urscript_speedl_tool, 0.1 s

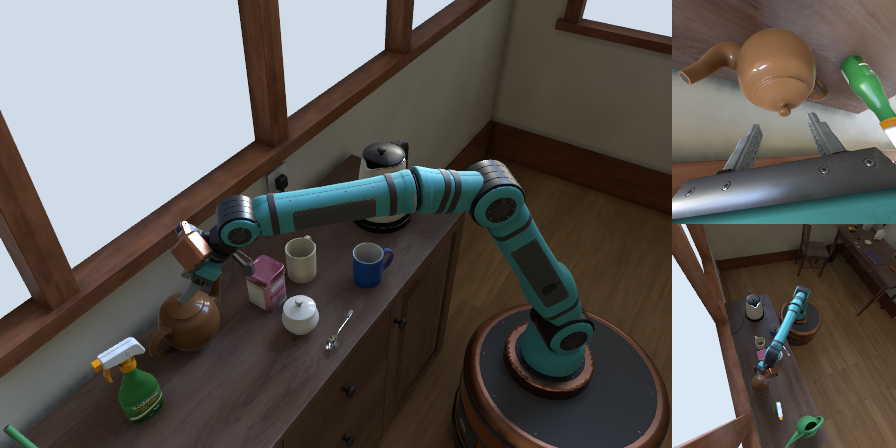R -347 948 883, -61 79 -6, 10 0 -100, 64. Camera 1125, -1 66 75, 100 1 0

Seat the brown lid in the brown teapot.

speedl(in_tool([-0.059, 0.000, -0.188, 0.00, 0.00, 0.00]), a=5)
rq_move(107)
